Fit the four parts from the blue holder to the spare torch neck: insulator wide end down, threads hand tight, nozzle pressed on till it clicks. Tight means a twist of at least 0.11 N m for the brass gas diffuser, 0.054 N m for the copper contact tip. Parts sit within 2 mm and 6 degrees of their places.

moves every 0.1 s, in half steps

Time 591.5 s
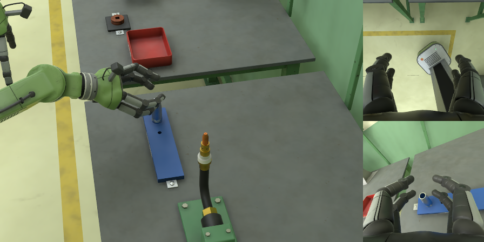C543 R486720512588533534526527407036t518474646i518526646m482526646r482474646e373690440 L401704517502600499516499401126t518574647i518426647m482426647r482574647e324658509

R478520522452476458500
R484512516468484470500
R490506510480490480500
R496502504490496490500
R498500500
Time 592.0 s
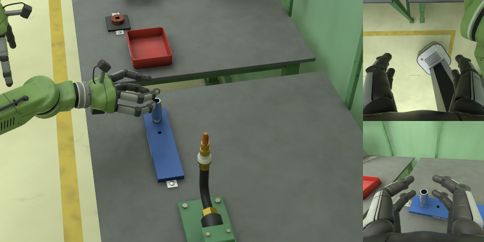C543 R484723515590523537538499408036t518474646i518526646m482526646r482474646e373691439 L401704517502600499516499401126t518574647i518426647m482426647r482574647e324658509

hold
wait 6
R500498498
hold
hold
hold
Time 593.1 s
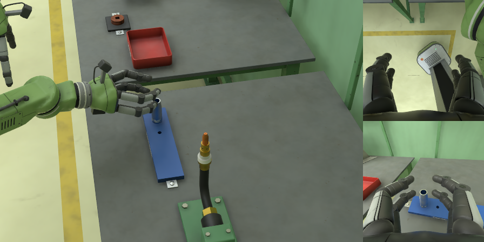C543 R484723515590524537538500408036t518474646i518526646m482526646r482474646e373691439 L401704517502600499516499401126t518574647i518426647m482426647r482574647e324658509

R506514504
R514530506500498500500
R514538506
R510538504t500502500i500497500m500498500r500502500
R504530502t500504500i500495500m500496500r500504500
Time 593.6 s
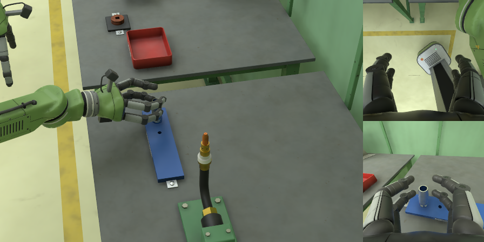C543 R487731516590524538539500408034t518475646i518525646m482526646r482475646e377691443 L401704517502600499516499401126t518574647i518426647m482426647r482574647e324658509

R500522500m500496500
Rt500504500i500495500m500496500r500504500
R498504498500500498500t500504500i500495500m500496500r500504500
R498498500i500495500m500496500r500504500
Rt500504500i500495500m500496500r500504500
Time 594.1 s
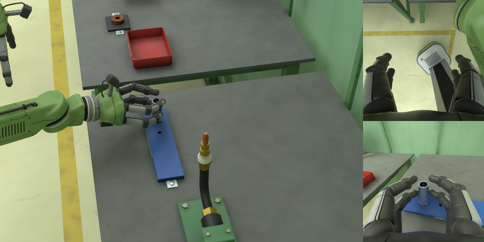C543 R487733516590523538539500408021t518481646i518518646m482520646r482480646e378691444 L401704517502600499516499401126t518574647i518426647m482426647r482574647e324658509

Rt500504500i500495500m500496500r500498500
Ri500495500m500501500r500498500
Rt500504501i500495500m500501500
Rt500504501i500495500
Rt500504500i500495500
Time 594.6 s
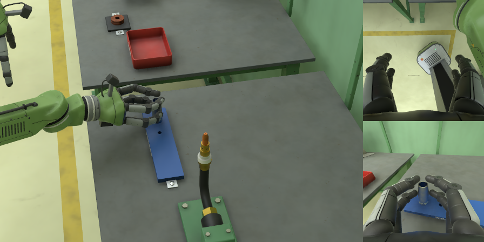C543 R487733516590523538539500408008t518487647i518511647m482520647r482478646e378691444 L401704517502600499516499401126t518574647i518426647m482426647r482574647e324658509

Rt500506500i500495500
Rt500506500i500495500
Ri500495500
Rt500501500i500499500m500498500r500501500
Rt500504498i500493497m500492498r500507498
Rt500504499i500498499m500498500r500502500
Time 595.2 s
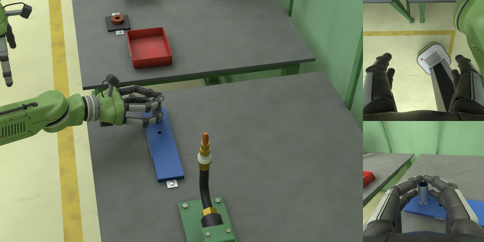C543 R487733516590523538539500408000t518493647i518506647m482518646r482480646e378691444 L401704517502600499516499401126t518574647i518426647m482426647r482574647e324658509

Rt500502499
Rt500504499i500494498m500495499r500504499
Rt500504498m500495498
Rm500494498r500505498
Rm500495498
Rr500505499
R498496500
R498484498
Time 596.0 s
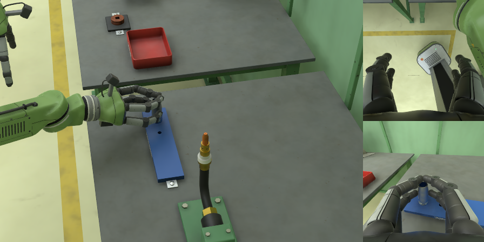C543 R487733516590523538539500408000t518493647i518506647m482518646r482480646e378691444 L401704517502600499516499401126t518574647i518426647m482426647r482574647e324658509

R498466496
R502448488502502500500
R508436474502506500500t500503499i500495498
R516424456500510500500
R522418442500512500500
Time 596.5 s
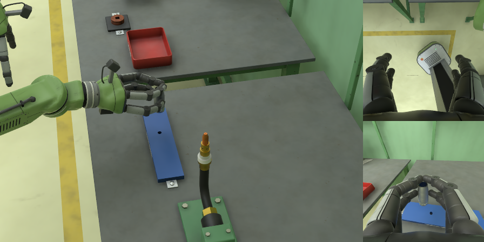C543 R490718509591523534535500406000t518493647i518506647m482518646r482480647e374691440 L401704517502600499516499401126t518574647i518426647m482426647r482574647e324658509

R524416434500514500500t500503498
R526416430500516498500
R526414430500516498500
R526416430500516500500
R526418428498516500500
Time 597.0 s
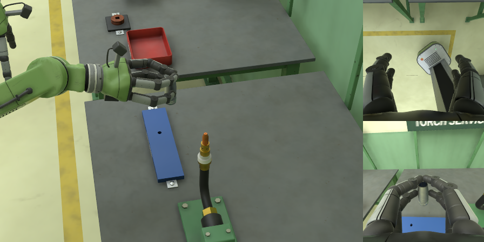C543 R497697491595523522522501402000t518493646i518505647m482518646r482480647e371688439 L401704517502600499516499401126t518574647i518426647m482426647r482574647e324658509

R528422426498516498500i500496498
R530428420500516498500
R532436414500516500500
R534448408500518500500t500503499i500496498
R536458406500518500500
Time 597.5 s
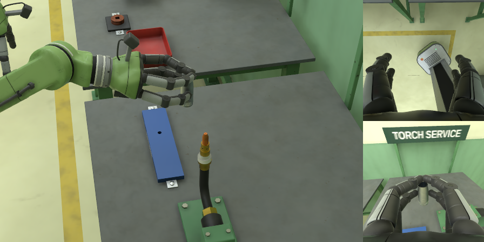C543 R506681469597523508508500400000t518493646i518505646m482518646r482480647e374686440 L401704517502600499516499401126t518574647i518426647m482426647r482574647e324658509

R536468406500518498500e526502506
R534476412500518498500e526502504
R526484424500516500500t500502498e524500502
R520488440500512500500e520498502
R514492458498508500500e514500500
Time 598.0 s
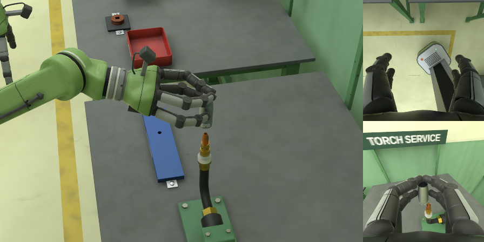C543 R514677449597523496496500400000t518492646i518505646m482518646r482480647e380686441 L401704517502600499516499401126t518574647i518426647m482426647r482574647e324659509

R508492474e510500500
R502494488500502500500e504500500
R498496496e500500500
Re500500500
hold
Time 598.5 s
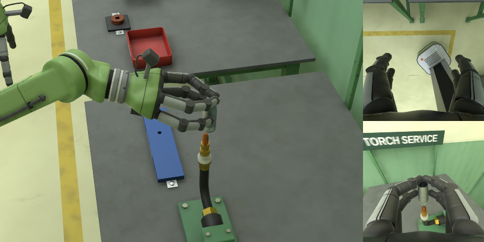C543 R515676446597523495495500400000t518492646i518505646m482518646r482480647e381686441 L401704517502600499516499401126t518574647i518426647m482426647r482574647e324659509

hold
hold
hold
hold
hold
R496498500
hold
Ri500497498
R496496500
hold
Ri500497499
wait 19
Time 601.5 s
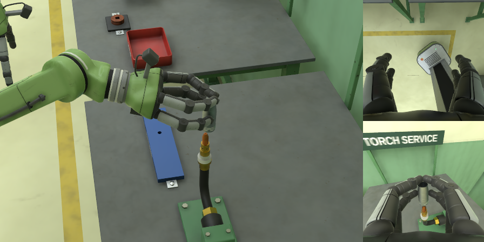C543 R515676446597523495495500400000t518492646i518505646m482518646r482480647e381686441 L401704517502600499516499401126t518574647i518426647m482426647r482574647e324659509

R492512498500500498500
R486526498500500496500
R488532498
R492530500
R496530500500502498500
